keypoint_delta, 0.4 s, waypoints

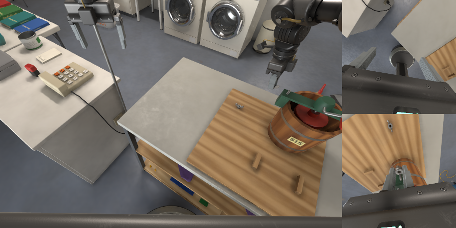R 403 472 482, 15 98 -14, 68 0 74, 18. L -205 292 473, 0 100 0, 100 0 -1, 110. Camera 688, 0 81 58, 100 0 0

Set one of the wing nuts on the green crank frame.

R526435464507500509486500480 L500500500
